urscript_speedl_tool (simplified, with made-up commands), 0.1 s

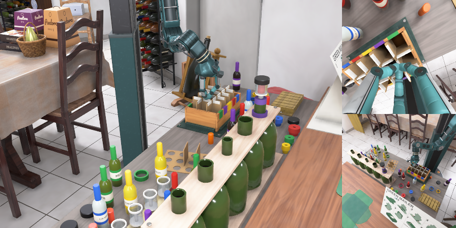R 123 622 1412, 0 100 0, -100 0 3, 0, tips 0 -6 153, 6 3 152, -5 3 151. Base. Camera 751, -2 44 90, 100 4 0

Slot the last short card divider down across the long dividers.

speedl(in_tool([0.004, 0.000, -0.079, 0.00, 0.00, 0.00]), a=5)
rq_move(191)
set_thumb([0.000, 0.000, 0.000])
set_index([0.000, 0.000, 0.000])
set_middle([0.000, 0.000, 0.000])
set_base([0.000, 0.000, 0.00])
